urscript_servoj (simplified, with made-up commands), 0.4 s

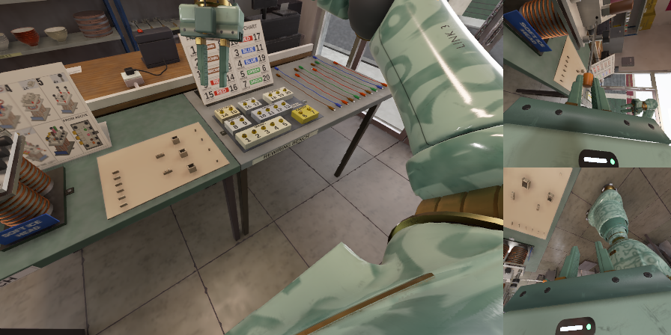R joints 121 32 -101 66 -97 130 35, 532 -194 326, -28 27 -92, -70 -72 1, 30. L joints 139 98 -145 121 -48 12 6, 499 336 214, 78 -56 -27, 0 -44 90, 17. Torso joints 293. Base. Camera 149 -42 518, 54 -35 -76, -54 -84 0
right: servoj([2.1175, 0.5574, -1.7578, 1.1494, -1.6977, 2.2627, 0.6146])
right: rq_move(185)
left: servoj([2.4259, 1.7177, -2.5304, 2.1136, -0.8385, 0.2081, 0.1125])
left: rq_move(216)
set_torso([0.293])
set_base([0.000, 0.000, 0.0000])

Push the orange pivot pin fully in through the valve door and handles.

left: servoj([2.4676, 1.6706, -2.5830, 2.0837, -0.6812, 0.1848, -0.0093])
left: rq_move(255)
